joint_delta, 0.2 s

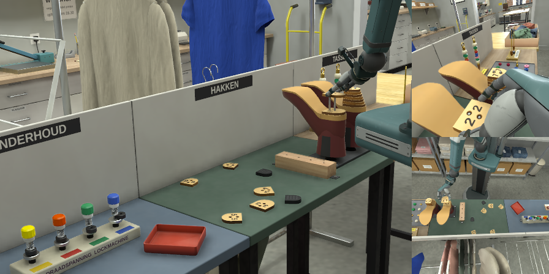R joints 13 30 128 -34 65, 618 -92 1048, 63 41 -66, 51 -86 -6, 39, tips 16 9 125, 15 82 126, 7 44 67. Torso joints 738. Base. Camera -924 1005 1440, 89 -36 -28, -39 -92 -4

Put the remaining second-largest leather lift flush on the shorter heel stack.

R500483502515500504t500497500i500503500m500500500 B500500500
